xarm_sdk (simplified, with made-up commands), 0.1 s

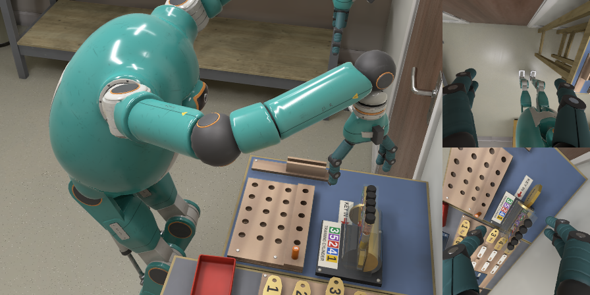R 576 -288 192, 5 1 -100, 82 57 4, 100, tips 0 -60 146, 12 57 148, -12 57 148. L 495 223 204, 0 0 -100, 0 -100 0, 126, tips 0 75 145, 12 -74 147, -12 -74 147. Base. Camera 492 -1180 974, -17 74 -65, 98 22 0
right.set_servo_cartesian([576.0, -288.2, 191.7, 177.5, 0.9, 124.8])
right.set_gripper_position(672)
right.move_thumb(0.0, -60.1, 146.0)
right.move_index(11.5, 56.7, 147.6)
right.move_middle(-11.5, 56.7, 147.6)
left.set_servo_cartesian([495.2, 223.2, 203.9, 179.9, -0.1, 0.1])
left.set_gripper_position(850)
left.move_thumb(0.0, 75.1, 145.4)
left.move_index(11.5, -74.1, 146.5)
left.move_middle(-11.5, -74.1, 146.5)
base.move(0.0, 0.0, 0.0)

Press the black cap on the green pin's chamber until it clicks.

right.set_servo_cartesian([544.8, -296.3, 193.8, 178.8, 0.8, 133.2])
right.set_gripper_position(744)
right.move_thumb(0.0, -64.8, 145.4)
right.move_index(11.5, 63.1, 147.1)
right.move_middle(-11.5, 63.1, 147.1)
left.set_servo_cartesian([495.2, 223.1, 203.1, 180.0, 0.0, 0.1])
